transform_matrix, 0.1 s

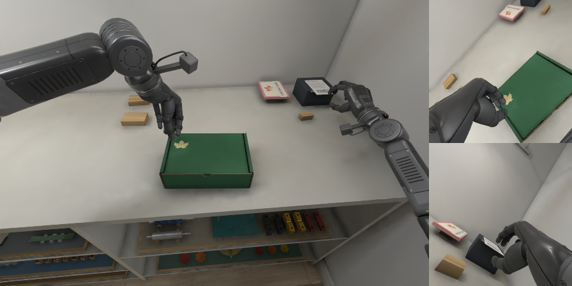R 743 -424 912, 82 10 -56, 56 6 83, 30, tips 15 25 125, 23 69 125, 6 69 125, -10 40 66, -21 39 59. L 521 103 949, -34 -3 -94, -93 19 32, 10, tips 15 -34 124, 21 -59 125, 4 -59 125, -12 -59 121, -28 -62 109. Base. Head 0 36. Camera 158 -2 1274, 71 0 -71, 0 -100 0
right matrix: -0.112 0.561 0.820 0.743 0.994 0.059 0.095 -0.424 0.005 0.826 -0.564 0.912; gripper: 0.030; thumb: 0.015 0.025 0.125; index: 0.023 0.069 0.125; middle: 0.006 0.069 0.125; ring: -0.010 0.040 0.066; little: -0.021 0.039 0.059
left matrix: -0.170 -0.927 -0.335 0.521 -0.981 0.192 -0.034 0.103 0.096 0.323 -0.941 0.949; gripper: 0.010; thumb: 0.015 -0.034 0.124; index: 0.021 -0.059 0.125; middle: 0.004 -0.059 0.125; ring: -0.012 -0.059 0.121; little: -0.028 -0.062 0.109
base: 0.000 0.000 0.000
head: -0.001 0.630

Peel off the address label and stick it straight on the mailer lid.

right matrix: -0.084 0.558 0.826 0.741 0.996 0.043 0.072 -0.434 0.004 0.829 -0.559 0.908; gripper: 0.029; thumb: 0.015 0.024 0.125
left matrix: -0.170 -0.926 -0.336 0.521 -0.981 0.193 -0.035 0.103 0.097 0.323 -0.941 0.949; gripper: 0.009; thumb: 0.015 -0.035 0.125; little: -0.027 -0.062 0.109
head: 0.001 0.629
